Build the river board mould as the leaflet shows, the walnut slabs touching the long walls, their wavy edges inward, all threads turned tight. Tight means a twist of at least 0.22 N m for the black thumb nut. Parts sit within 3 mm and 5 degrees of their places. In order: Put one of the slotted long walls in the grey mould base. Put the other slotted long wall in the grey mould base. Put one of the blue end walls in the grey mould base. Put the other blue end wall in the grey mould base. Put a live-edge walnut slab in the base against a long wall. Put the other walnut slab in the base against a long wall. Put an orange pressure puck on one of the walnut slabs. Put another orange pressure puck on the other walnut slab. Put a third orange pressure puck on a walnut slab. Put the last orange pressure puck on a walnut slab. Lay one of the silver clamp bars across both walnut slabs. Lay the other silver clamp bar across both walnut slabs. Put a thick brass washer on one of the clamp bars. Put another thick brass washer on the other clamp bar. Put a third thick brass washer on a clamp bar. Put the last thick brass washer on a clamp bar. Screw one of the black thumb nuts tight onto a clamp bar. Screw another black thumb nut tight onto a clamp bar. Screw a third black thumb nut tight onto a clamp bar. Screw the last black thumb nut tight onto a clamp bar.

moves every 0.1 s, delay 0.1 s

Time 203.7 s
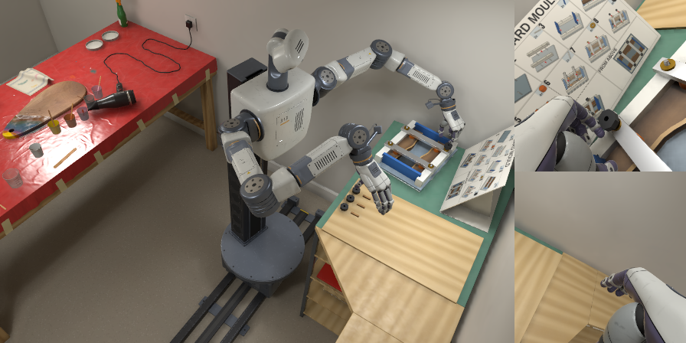C548 R589769474500600500568500427096t515488623i521606624m504606625r487607622l472604602e501746456 L709838612500600500447500585023t515482624i515432625m507457574r490460566l479461560e627766666

L489500484i500491500
L481499492i501497500
L478500500i501503500
L481501508i501505500
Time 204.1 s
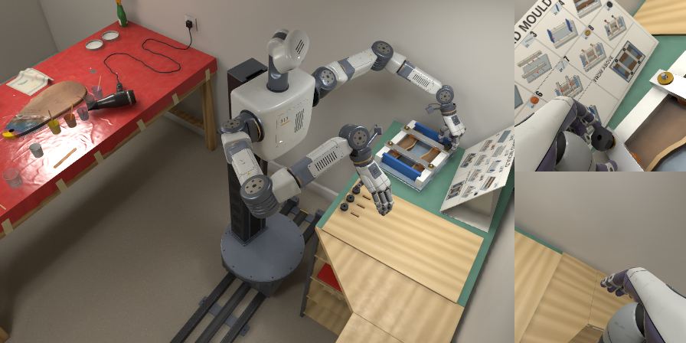C548 R588769474500600500568500427096t515488623i521606624m504606625r487607622l472604602e500746455 L705838605500600500447500585030t515482624i514419626m507457574r490460566l479461560e627766666

L485502513i501508499
L494501517i501510499
L503501518i500510499
L513500515i499508499
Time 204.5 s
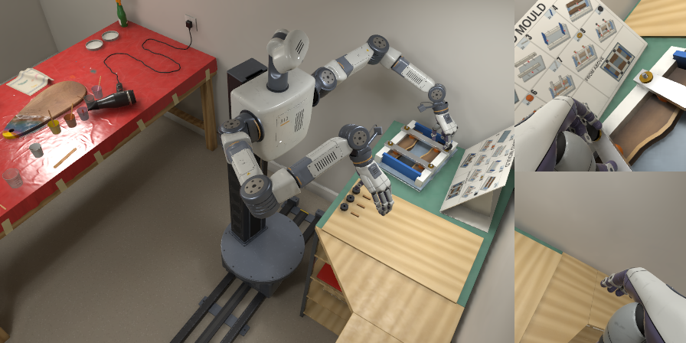C548 R588769474500600500568500427096t515488623i521606624m504606625r487607622l472604602e500746455 L699838608500600500448500585029t515483624i516421625m507457574r490460566l479461560e623762670

L521501511i498504500
L525502502i497498500
L525502494i497493501
L518502485i498489502
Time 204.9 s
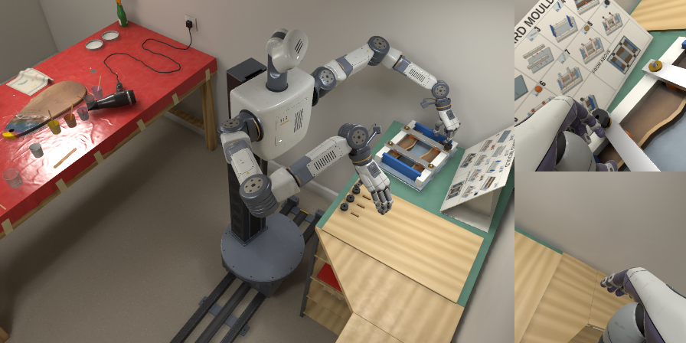C548 R588768474500600500568500427096t515488623i521606624m504606625r487607622l472604602e501746456 L705838613501600500448500585022t515482624i516435624m507457574r490460566l479461560e625764668

L509502481i498487502
L498501481i499488501
L489500485i500492500
L482499492i501497500
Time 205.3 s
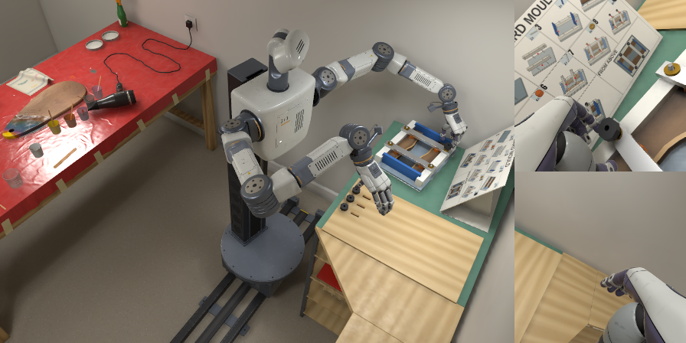C548 R589769474500600500568500427096t515488623i521606624m504606625r487607622l472604602e501746456 L709839607500600500447500585028t515482624i513422625m507457574r490460566l479461560e629767664

L479500500i501502500
L481500507i501505500
L484501512i501508500
L493501517i501510500
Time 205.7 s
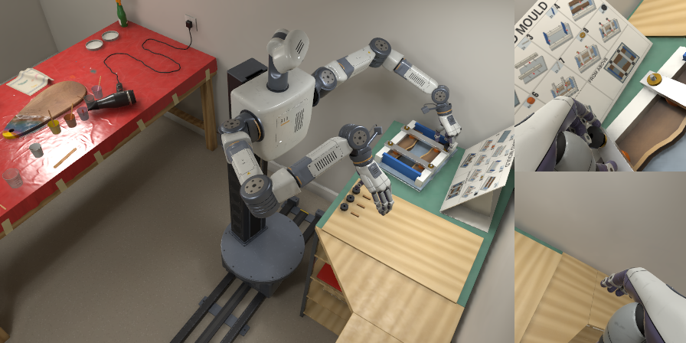C548 R589769474500600500568500427096t515488623i521606624m504606625r487607622l472604602e500746455 L702838606501600500447500585031t515483624i514416625m507457574r490460566l479461560e625764668

L502501519i501512499
L513500516i500509499
L522500511i498505499
L525501501i498498500
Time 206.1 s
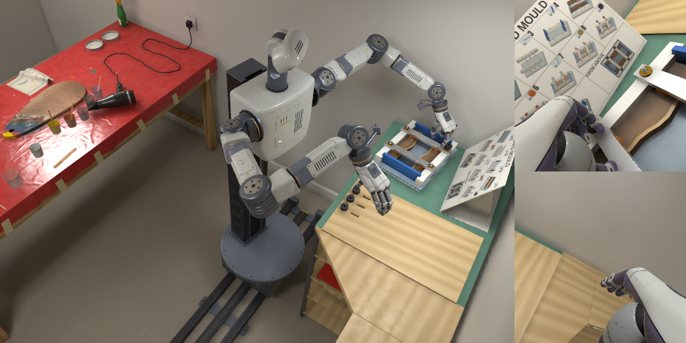C548 R588769474500600500568500427096t515488623i521606624m504606625r487607622l472604602e501746455 L700838612500600500448500585024t515483624i517430625m507457574r490460566l479461560e623762670

L524502493i497493501
L517502485i498490502
L509502481i498487502
L498501481i499487501
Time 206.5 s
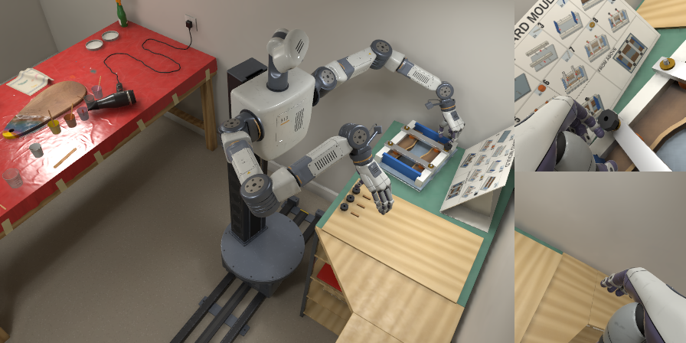C548 R589769474500600500568500427096t515488623i521606624m504606625r487607622l472604602e501746456 L709839611500600500447500585023t515482624i515433624m507457574r490460566l479461560e627767666

L490500484i500491500
L491500490i501495500
L496500497i501500500
Li501503500
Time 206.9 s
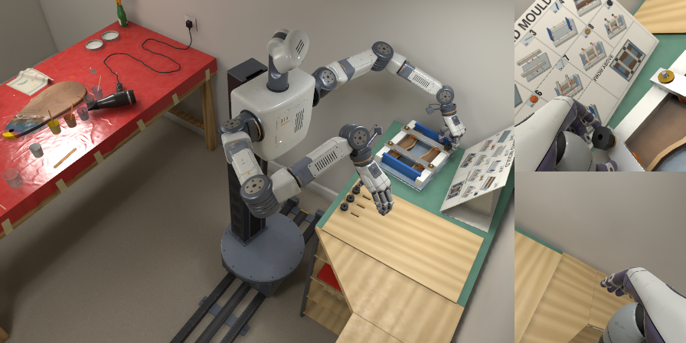C548 R588769474500600500568500427096t515488623i521606624m504606625r487607622l472604602e501746455 L707839605500600500447500585029t515482624i514419625m507457574r490460566l479461560e628767665

Li500504500
Li500504500
hold
L495500500500494500500i500503500
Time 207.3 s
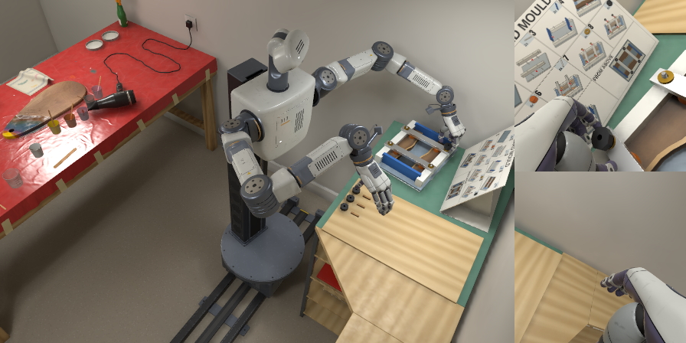C548 R589769474500600500568500427096t515488623i521606624m504606625r487607622l472604602e501746456 L707839605500600500447500585029t515483624i515422625m507457574r490460566l479461560e628767665

L487500499500484500500i501504500
L479500498500477500500
L477500499500474501500i501507500
L479500502500473501500i501510499
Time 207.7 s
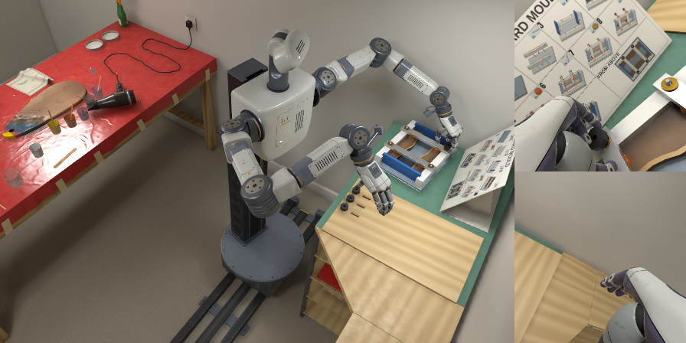C548 R589769474500600500568500427096t515488623i521606624m504606625r487607622l472604602e501746456 L703839604500600500432500574030t515483624i515418626m507457574r490460566l479461560e625764669

L485501505500471500500e492495510
L494501508500468500500i500508499
L504500509500465500500
L513500509500464500500
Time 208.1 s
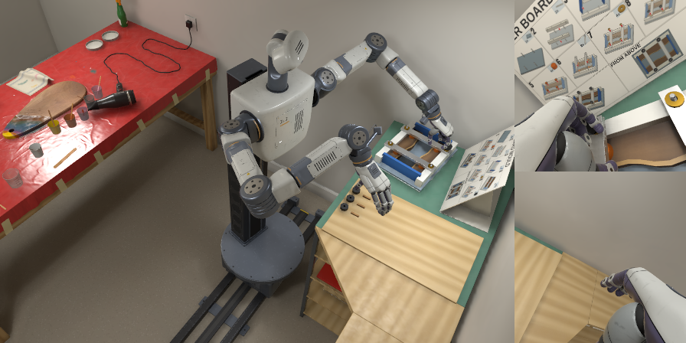C548 R588769474500600500568500427096t515488623i521606624m504606625r487607622l472604602e501746456 L696839605500600500409500541025t515483624i516428625m507457574r490460566l479461560e621761672

L518501505500464500500i498495501
L520502498500465500500i498490502
L518503488500465500500i498487502e524519470
L514503479501465501500i499488501e526517463
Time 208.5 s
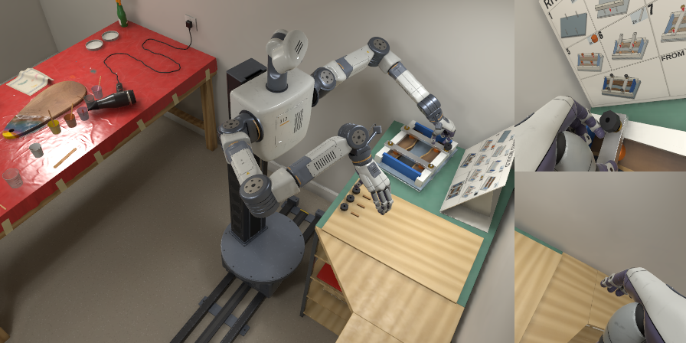C548 R588768474500600500568500427096t515488623i521606624m504606625r487607622l472604602e501746456 L702838608501600499400501492023t515482624i515433624m507457574r490460566l479461560e626766667

L508501471501465501500i500491500e527519455
L502499468501465500500
L497500471500465500500
L495501476500465501500i501505500
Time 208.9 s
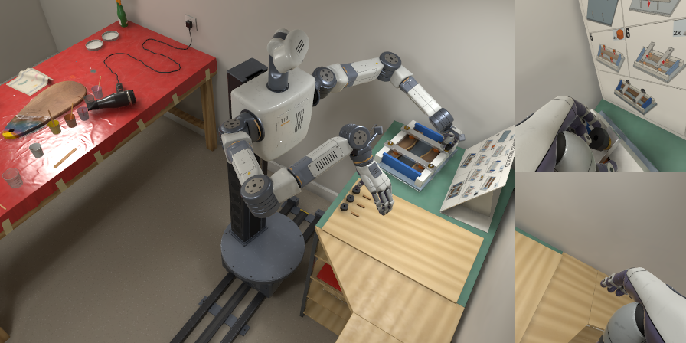C548 R589769474500600500568500427096t515488623i521606624m504606625r487607622l472604602e501746456 L706839598501600500417501445031t515482624i514416625m507457574r490460566l479461560e636773651

L492501485500465501500i501509500
L489501496500465501500i499512500
L487501507501464502500i498513500
L488502517501463503500i495512499e503504482
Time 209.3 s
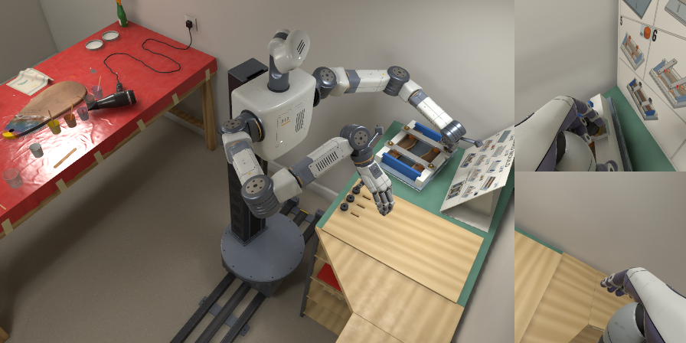C548 R589769473500600500568500427096t515488623i521606624m504606625r487607622l472604602e500746456 L706839591502600499451500413031t515483624i521416626m507457574r490460566l479461560e641778635

L490502520500468501500i496499500
L492503511500482501500i496492501
L494505505500492502500i497490502
L501502508500495502500i499494500
